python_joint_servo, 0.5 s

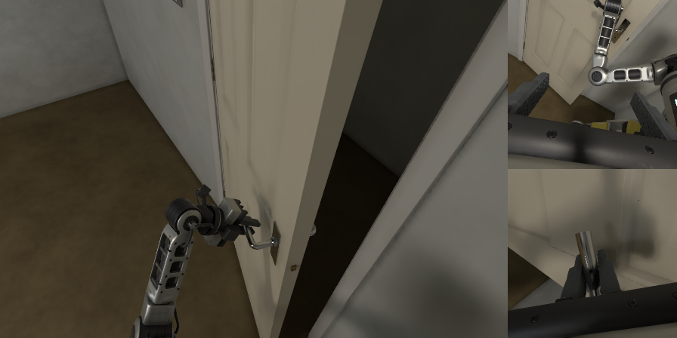R joints 41 -5 35 115 -73 -99 -75, 333 -521 988, -16 -73 -66, 3 -67 74, 16. L joints 47 38 -5 126 -69 88 5, 335 104 1150, 5 -92 -40, -94 -18 28, 110. Torso joints 374. Camera -5 -286 1683, 54 -37 -75, -55 -83 2
right.servo_j([0.716, -0.094, 0.609, 2.008, -1.273, -1.722, -1.300])
right.gripper.move(0.016)
left.servo_j([0.818, 0.659, -0.083, 2.195, -1.202, 1.531, 0.092])
left.gripper.move(0.110)
torso.move(0.374)

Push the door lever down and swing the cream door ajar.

right.servo_j([0.700, -0.237, 0.408, 2.020, -1.391, -1.751, -0.903])
right.gripper.move(0.000)
left.servo_j([0.819, 0.658, -0.085, 2.195, -1.204, 1.531, 0.092])
